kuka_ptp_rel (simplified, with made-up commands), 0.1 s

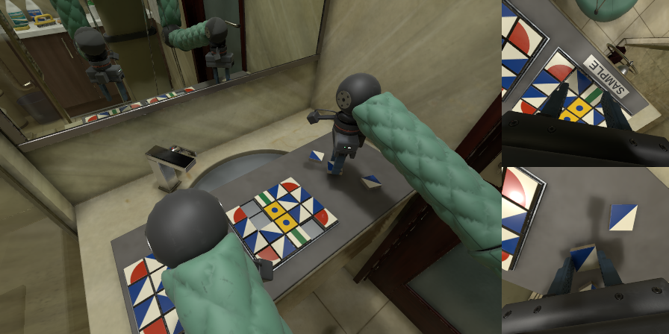R joints -2 -7 1 110 -8 -107 131, 580 -202 62, 0 0 -100, 71 -70 0, 39. L joints -13 -1 -1 122 -1 -109 32, 469 227 77, 0 0 -100, -51 86 0, 54. Torso joints 945. Camera 316 236 510, 61 -37 -70, -54 -84 -3

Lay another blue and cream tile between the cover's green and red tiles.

R: PTP_REL {A1 -1.10, A2 0.75, A3 -3.07, A4 0.95, A5 0.42, A6 -0.18, A7 -2.41}
R: GRIP(35.1)
